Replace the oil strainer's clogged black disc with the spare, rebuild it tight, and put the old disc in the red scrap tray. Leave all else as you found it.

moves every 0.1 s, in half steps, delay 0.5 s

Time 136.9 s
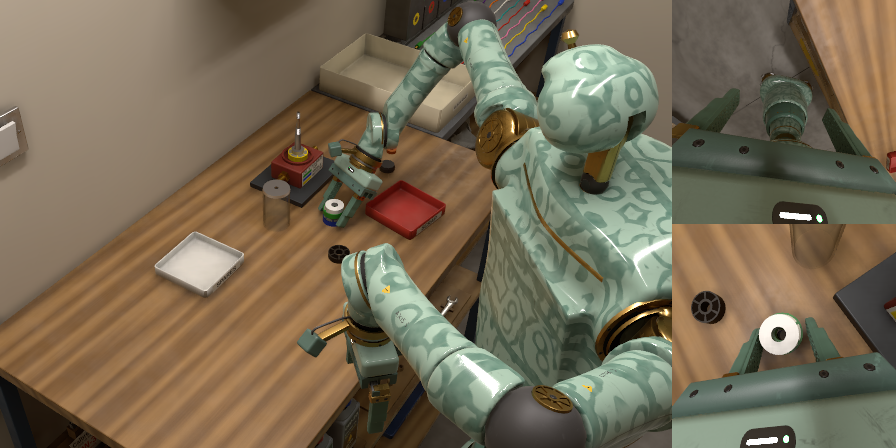C540 R510776585455582465438500579055e572669604 L523720425499600500476500597110e558654363

hold
R501498498500500500497
hold
R500500500500500500497
hold
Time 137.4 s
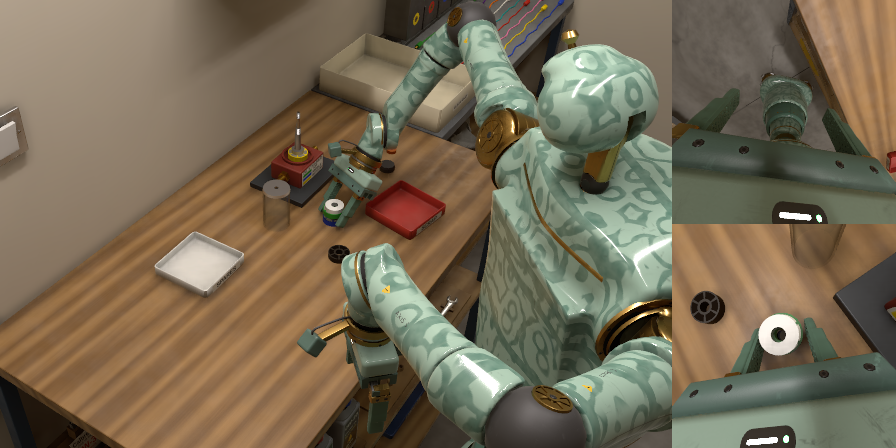C540 R510776585455582465438500579049e572669604 L523720425499600500476500597110e558654363

R502498501500500500497
hold
R500500500500500500497
hold
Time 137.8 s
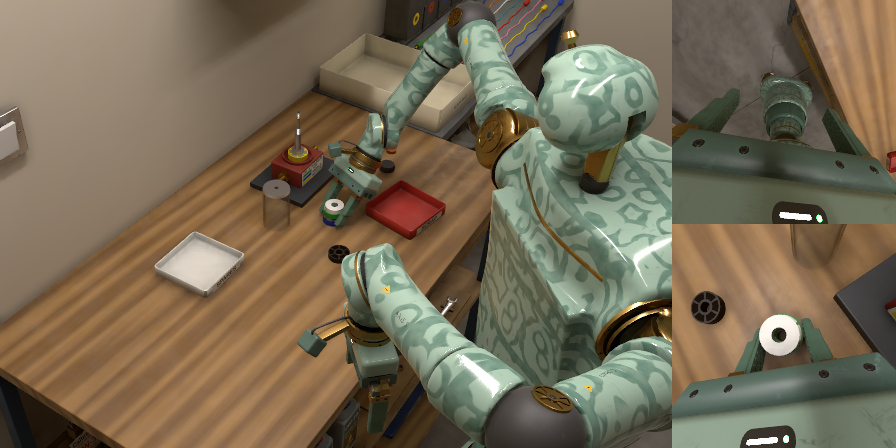C540 R510776585455582465438500579043e572669604 L523720425499600500476500597110e558654363

hold
hold
hold
R501492498500500500490
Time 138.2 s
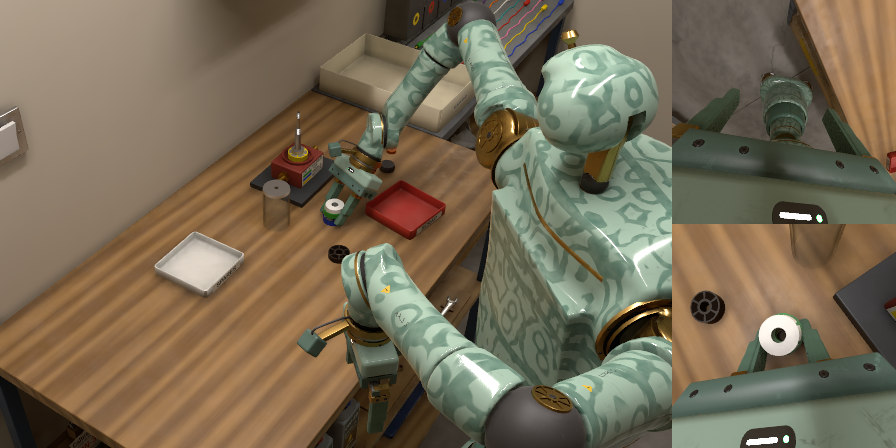C540 R510776585455582465438500579041e572669604 L523720425499600500476500597110e558654363

R500480500
R498458506
R494436515
R488422525
R479418534e500438478
R475418541e494446477
